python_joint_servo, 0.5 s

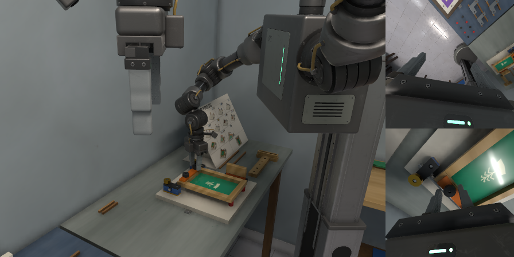R joints 47 52 -87 113 -69 -36 111, 334 -322 84, 0 0 -100, -56 83 0, 39. L joints -15 139 16 105 -69 43 127, 428 477 587, 0 0 -100, 0 -100 0, 110. Torso joints 930. Base. Camera 381 856 703, -3 -93 -36, -100 2 2
right.servo_j([0.828, 0.899, -1.525, 1.976, -1.209, -0.622, 1.930])
right.gripper.move(0.039)
left.servo_j([-0.262, 2.427, 0.280, 1.825, -1.212, 0.759, 2.212])
left.gripper.move(0.110)
torso.move(0.930)
base.move(0.000, 0.000, 0.000)

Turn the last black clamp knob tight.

right.servo_j([0.998, 0.949, -1.615, 2.100, -1.274, -0.539, 2.058])
